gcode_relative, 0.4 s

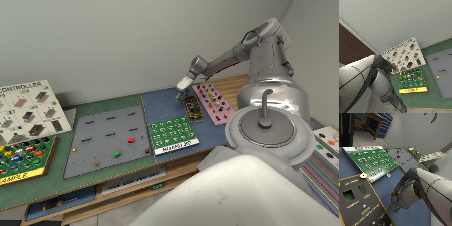R 531 -499 89, 0 1 -100, 10 99 1, 5, tips 17 36 122, 18 67 123, 7 48 68, -11 46 60. L 579 345 417, 0 0 -100, -100 0 0, 104, tips 9 10 133, 25 -112 135, 6 -113 135, -11 -113 131. Base. Head -39 48. Camera 116 -50 639, 51 -42 -75, -63 -77 0

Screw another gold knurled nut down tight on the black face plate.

T1 G91 G1 X-6.2 Y-86.1 Z-1.4 A-0.4 B0.1 C10.7 S0.0
T1 M100 (thumb) -1.8 -0.3 0.2
T1 M100 (index) 1.1 -0.5 0.2
T2 G91 G1 X0.0 Y-0.5 Z0.1
